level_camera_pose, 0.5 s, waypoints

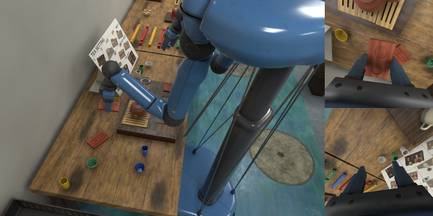R 90 758 1205, -25 95 18, -69 -4 -72, 64. L -193 830 778, -13 99 5, -2 5 -100, 55. Base. Camera 985, 6 73 68, 100 -8 0
R522689551475595518431496428064 L452708444487599505498505400055 B500500500

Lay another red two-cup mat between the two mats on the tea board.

L496707468492599513490512401047
